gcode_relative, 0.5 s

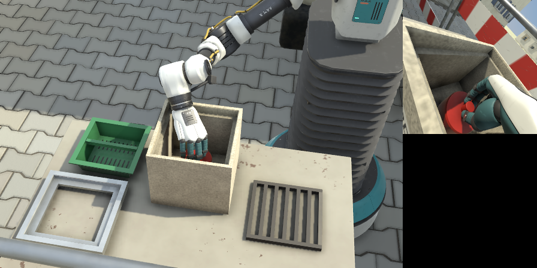R 552 -447 112, 9 2 -100, 81 57 9, 10, tips 15 34 124, 21 61 125, 4 58 126, -12 53 122, -27 55 109. Base. Camera 1464 -278 1145, -69 -12 -72, -17 99 0

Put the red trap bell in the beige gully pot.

G91 G1 X1.1 Y-0.1 Z0.4 A0.0 B0.0 C0.0 S14.7
M100 (thumb) -0.8 -17.2 4.3
M100 (index) 0.8 11.2 2.8
M100 (middle) -0.4 8.3 2.2
M100 (ring) 0.0 3.6 0.0
M100 (little) -0.1 3.5 0.0
